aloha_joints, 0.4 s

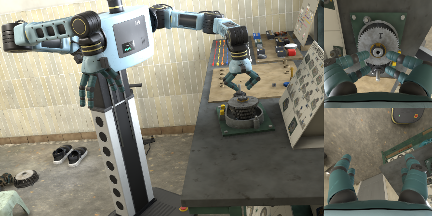R joints 7 108 2 106 -70 94 106, 388 -439 314, 0 0 -100, 0 100 0, 112, tips 19 -66 131, 19 66 131, -19 66 131, -19 -66 131. L joints 79 19 -81 67 -102 90 -97, 567 100 144, 0 0 -100, -80 -60 -1, 29, tips 19 23 109, 19 -23 109, -19 -23 109, -19 23 109. Torso joints 778. Base. Camera 1254 -1115 677, -63 68 -37, 76 62 -16
[1.373, 0.340, -1.414, 1.164, -1.783, 1.575, -1.696, 0.26, 0.019, 0.023, 0.109, 0.019, -0.023, 0.109, -0.019, -0.023, 0.109, -0.019, 0.023, 0.109, 0.129, 1.889, 0.034, 1.854, -1.220, 1.637, 1.851, 1.00, 0.019, -0.066, 0.131, 0.019, 0.066, 0.131, -0.019, 0.066, 0.131, -0.019, -0.066, 0.131, 0.778, 0.000, 0.000, 0.000]

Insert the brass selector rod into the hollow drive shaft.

[1.380, 0.340, -1.411, 1.165, -1.778, 1.585, -1.695, 0.26, 0.019, 0.023, 0.108, 0.019, -0.022, 0.109, -0.019, -0.023, 0.109, -0.019, 0.023, 0.109, 0.128, 1.889, 0.034, 1.854, -1.220, 1.637, 1.851, 1.00, 0.019, -0.066, 0.131, 0.019, 0.066, 0.131, -0.019, 0.066, 0.131, -0.019, -0.066, 0.131, 0.778, 0.000, 0.000, 0.000]
